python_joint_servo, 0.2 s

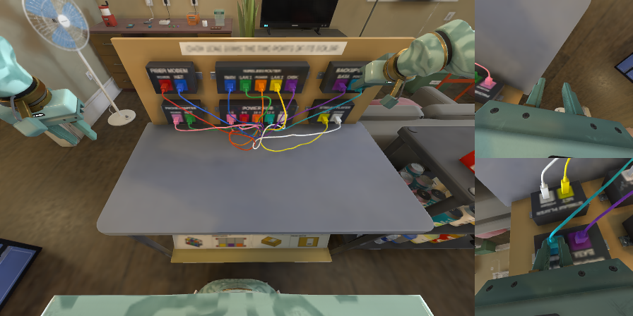R joints 122 58 -118 87 -116 51 -156, 668 -393 209, 70 1 -71, -1 100 0, 16. L joints 80 73 -57 113 -142 123 -166, 461 399 183, 20 7 -98, -35 94 0, 34. Torso joints 308. Base. Head 0 51. Camera 154 0 477, 63 0 -78, 0 -100 0
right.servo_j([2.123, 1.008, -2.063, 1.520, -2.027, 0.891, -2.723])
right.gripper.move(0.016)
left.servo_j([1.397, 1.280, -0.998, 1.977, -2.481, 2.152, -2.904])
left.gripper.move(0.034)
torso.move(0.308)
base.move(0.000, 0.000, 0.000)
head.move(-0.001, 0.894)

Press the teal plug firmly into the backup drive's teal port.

right.servo_j([2.120, 1.003, -2.060, 1.510, -2.020, 0.889, -2.730])
right.gripper.move(0.000)
left.servo_j([1.397, 1.279, -0.998, 1.975, -2.482, 2.152, -2.904])
head.move(0.001, 0.893)
